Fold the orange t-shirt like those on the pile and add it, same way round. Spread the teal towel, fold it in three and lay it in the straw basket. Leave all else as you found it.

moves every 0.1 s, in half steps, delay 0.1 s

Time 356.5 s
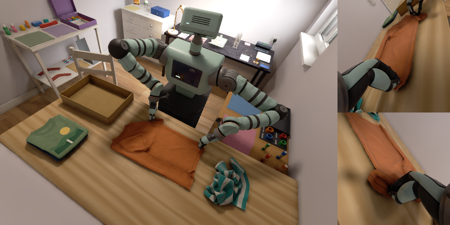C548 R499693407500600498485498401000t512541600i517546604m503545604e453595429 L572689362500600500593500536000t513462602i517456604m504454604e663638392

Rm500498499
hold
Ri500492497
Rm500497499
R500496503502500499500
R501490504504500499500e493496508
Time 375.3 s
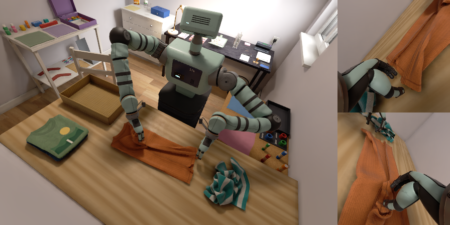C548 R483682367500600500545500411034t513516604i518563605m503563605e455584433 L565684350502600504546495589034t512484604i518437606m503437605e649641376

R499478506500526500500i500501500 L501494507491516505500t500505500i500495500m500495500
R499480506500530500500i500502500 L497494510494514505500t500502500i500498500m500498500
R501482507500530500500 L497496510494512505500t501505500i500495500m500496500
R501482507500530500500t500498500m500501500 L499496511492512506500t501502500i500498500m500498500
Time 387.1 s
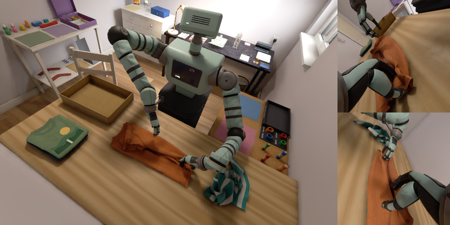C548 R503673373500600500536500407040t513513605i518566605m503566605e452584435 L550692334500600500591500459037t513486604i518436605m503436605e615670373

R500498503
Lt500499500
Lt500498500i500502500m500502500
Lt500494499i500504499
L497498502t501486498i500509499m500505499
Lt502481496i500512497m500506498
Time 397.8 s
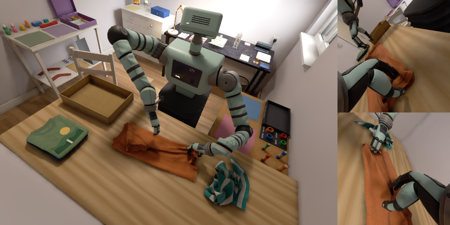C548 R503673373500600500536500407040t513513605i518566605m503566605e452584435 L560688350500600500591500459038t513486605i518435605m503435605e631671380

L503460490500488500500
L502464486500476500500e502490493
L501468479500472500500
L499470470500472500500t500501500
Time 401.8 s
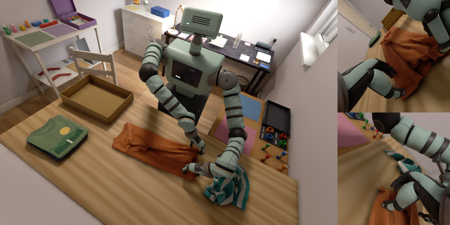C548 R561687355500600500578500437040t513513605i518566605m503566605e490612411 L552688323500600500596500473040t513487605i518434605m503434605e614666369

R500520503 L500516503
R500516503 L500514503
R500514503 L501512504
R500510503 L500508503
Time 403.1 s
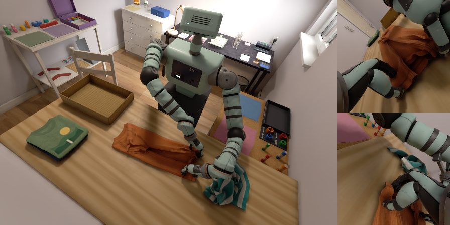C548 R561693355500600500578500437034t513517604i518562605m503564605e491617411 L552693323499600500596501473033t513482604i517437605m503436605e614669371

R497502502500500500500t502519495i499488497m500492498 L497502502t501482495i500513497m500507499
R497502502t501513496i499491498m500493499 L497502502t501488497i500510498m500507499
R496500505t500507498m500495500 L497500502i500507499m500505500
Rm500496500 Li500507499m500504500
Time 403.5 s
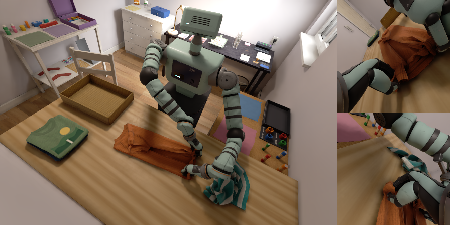C548 R560693356500600500578500437007t514534600i517551603m503556603e491617411 L551693323499600500596501473007t514465601i518447603m503444603e613669371

R496500505t501504499m500496500 L495500504t500495499m500504500
R496500505t501505499i500494499
R495500506m500497500 L495500504t500495499m500503500
Rt501508498i500492498m500496499 Lt500493498i499507499m500503500
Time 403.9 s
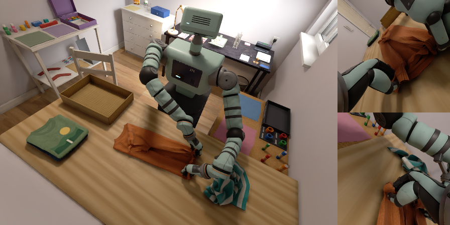C548 R560693356500600500578500437005t513534601i517551604m503553604e490616411 L551693323499600500596500473006t514466602i518449604m503447604e613669371

R496500505t501509497i500491497m500495499 L495502504t501490496i499509497m500504499
R495500506t501510496i500490497 L495502504t501488496i499510497m500504499
Rt501511496i500489497m500495499 Lt501487495m500505499
R495500504 L495502504i500510497
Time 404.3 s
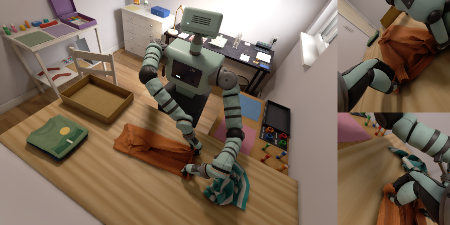C548 R559693357500600500578500437004t513535601i517550604m503552604e489616411 L550693323499600500596500473004t514466602i517450604m503449603e613669371

Rt501512495i500489496m501494498 L495502504t501486494i500511496
R496502505t501513495i500488496 L495502504
R495502506 Li500511496m501504499
R495500506 L497502502
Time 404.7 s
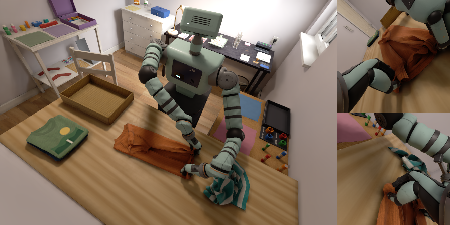C548 R559693357500600500578500437003t514535602i518550605m504551604e489615411 L549693324499600500596500473003t514466602i517450604m503450604e612669371

R495502506m500494498 L494502502i500512496
Rt501514494i499487495 Lt501485494m500504498e488506501
hold
Lm500505498
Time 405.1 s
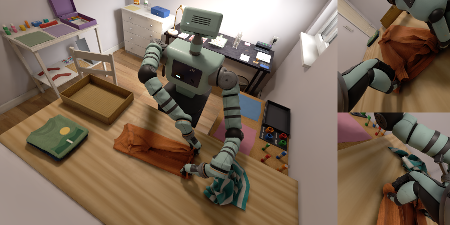C548 R558693357500600500578500437003t514535602i519550605m504551605e488615411 L549693324499600500596500473003t514466602i518451605m504451604e611669371

Ri498487495
Rm500493497 Li499512495
Lt501484493
hold
Rm500494498
R495500504 L498500504
R495494504 L495494504
R494486505e497486502 L494484505
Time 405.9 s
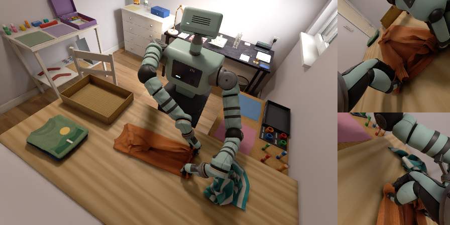C548 R558693357500600500578500437003t513535602i517550605m504550605e488614411 L548692324500600500596500473002t514466602i518451605m504452604e611669371

R491474507 L492470506
R491464507i500487495m500493497 L491460507497502500500
R491462507 L489458509
R491464507500502500500t502515494 L489460509498500501500
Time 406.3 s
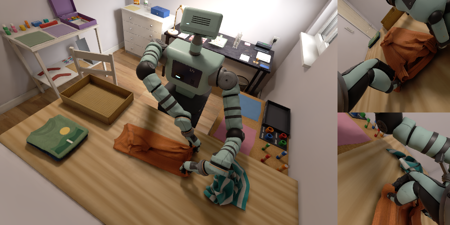C548 R556687358500600500578500437003t514534602i518550605m504550605e487610412 L547687324500600499596500472002t514466602i518451605m504452604e611667369

R491466507 L491464505
R492472506i499487495 L492470503
R494478505 L494476505
R496484505 L495482504
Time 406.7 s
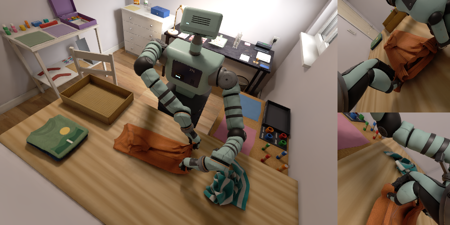C548 R554681359500600500577500437002t514534603i518549605m504549605e484605413 L545679325499600498596500473002t514466602i518451605m504452604e611663366

Rt501516493 L498490504
hold
Li499513495
Ri499486494
R495494504 L497494502498500501500
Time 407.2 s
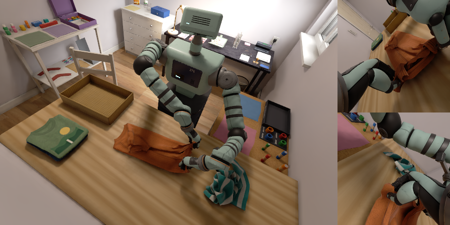C548 R554680359500600500577500437002t514534603i518549605m504549605e483604413 L544678325499600498596500473002t514466602i517451605m504452604e611662366

R488482507500502500500 L488482507497502502500
R479470512 L475468514496502501500
R464456518500504500500 L461454518494502502500e473488488
R452448522500506500500e462454522 L450446521492502503500e465486487
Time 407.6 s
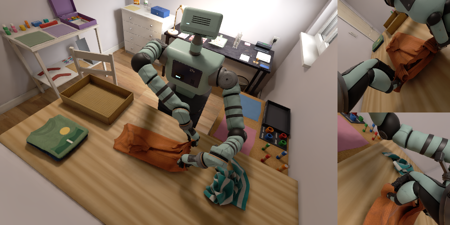C548 R551676360500600500577500436002t514534603i519549605m504550605e481601414 L541674327498600496596501472002t514466602i517451605m504452604e610661365

R447452523500504500500e458460525 L443450524492502503500
R446460525500504500500 L443456524494504505500
R443466524500506500500 L438464525492504506500
R438472525501506502500 L435470528489504506500
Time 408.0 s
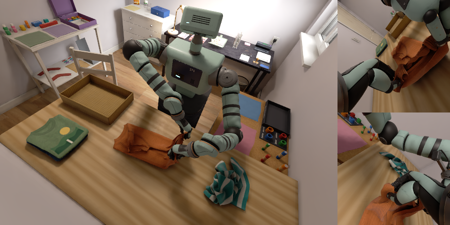C548 R539666365500600500574499433002t514534603i519549605m504550605e471591421 L528664331495599491595502469002t514466602i517451605m504452604e602657363

R434474526501506502500 L432472527489504506500
R434476526500506500500 L429474530489502506500e444498500
R434482529500506500500 L428480531489502506500e440502504
R434488529500508500500e452490540 L429486530491504505500e442500507
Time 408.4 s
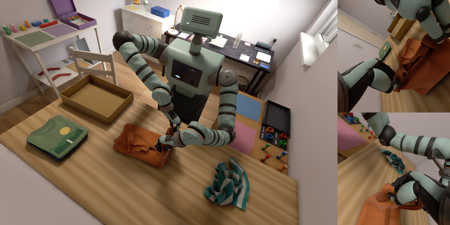C548 R523661370500600499570499429002t514534603i519549605m504550605e456585431 L510659337490598482594503466002t514466602i517451605m504452604e589656363

R432494527501508502500e455494540 L429494530492504503500e443498511
R434500529501506502500e454502538 L429502530492504503500e443500514
R434508529500506500500e454510538 L428506528492504503500e442502517
R434510526500506500500e455512540 L430510527492504503500
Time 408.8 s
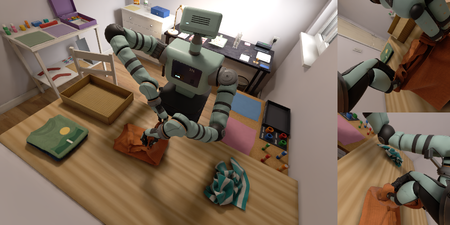C548 R509661375500600499567499425002t514534603i519549605m504550605e449584439 L496659342488597478593503464002t514466602i517451605m504452604e579656364

R434512526501506502500 L432512527492504503500
R437516526501506502500 L432516527492502503500
R441522525500506500500 L435522528497502502500
R443528524500506500500 L438530525498504501500e461492518
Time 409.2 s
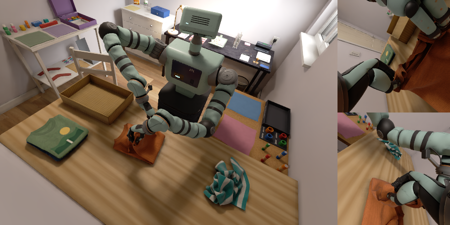C548 R493665381500600499563499422002t513534603i519549605m504550605e437588450 L478664349486595474592503461002t514466602i517451605m504452604e565656370

R446536522501506502500 L442538523e472486509
R450546521501506502500 L448548521498502501500e478484504
R461552518 L459554516498502501500e482486504
R471554512500504500500 L470556511498502501500e485498509
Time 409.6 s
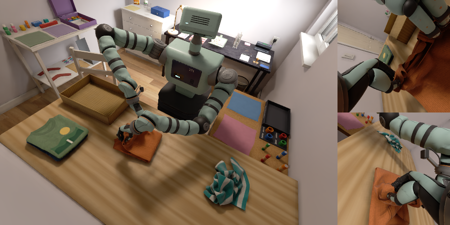C548 R481676386500600500560500420003t513534603i519549605m504550605e431594455 L466675353486595473591502459002t514466602i517451605m504452604e560653372

R480552510 L481556508
R489548509 L488552507
R494538505 L494538505
R500524503 L498526504
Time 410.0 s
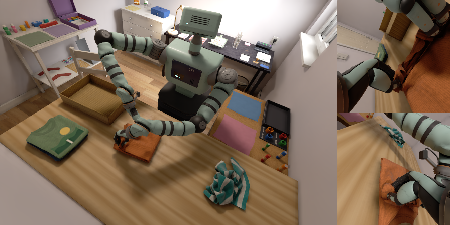C548 R477686387500600500558500419003t513534603i519549605m504550605e430599455 L462685354485595473591502458002t514466602i517451605m504452604e558655374

R502510503 L501512502500500500500
hold
hold
hold
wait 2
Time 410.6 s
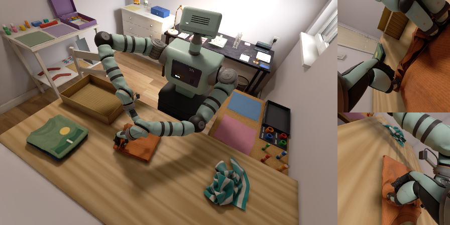C548 R477688387500600500558500419003t513534603i519549605m504550605e429601454 L462688354485595473591502458002t514466602i517451605m504452604e557656376

L504498499
L507498499
hold
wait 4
R503500500500502500500
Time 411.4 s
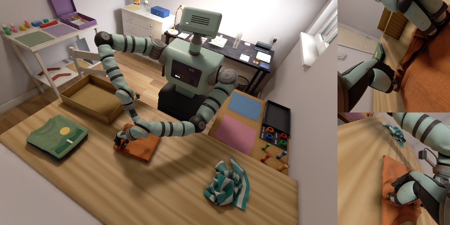C548 R477688387500600500558500419003t513534603i519549605m504550605e429601454 L462688354485595473591502458002t514466602i517451605m504452604e558657375

Rt501513494i498488495 L501498502t500487495i500511496m500504499
R502498503t500505499i499494498m500496499 Lt499495499i501506498m500501500
Rt500493501i499503500m500503500 Lt499507502i501497500m500495501
R501498502t500490502i500505500m500504500 L501496502t498510502i501495501m500494501
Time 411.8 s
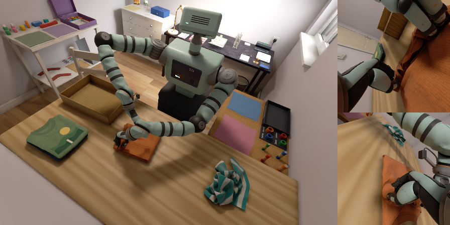C548 R477688387500600500558500418003t513534603i518549605m504550605e429601454 L462688354485595473591502458002t514466603i517450605m503452605e558656375

Rt500490502i500506501m500505500 Lt498511501m500494500
Rt500493501m500504500 Li500497500m500497500
R504498502t500498500i500501500 Lt500503500i500499500m500499500
Rt500501500m500499500
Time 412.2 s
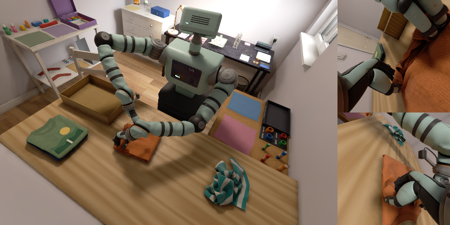C548 R477689387500600500558500418018t513524605i518554606m504555605e429601454 L462688354485595473591502458018t513476604i518446606m503445605e557656376

Rt500498500i500503500m500502500 Lt500502500i500497500m500497500
R502498503i500504500 L501498502
Rm500503500
hold
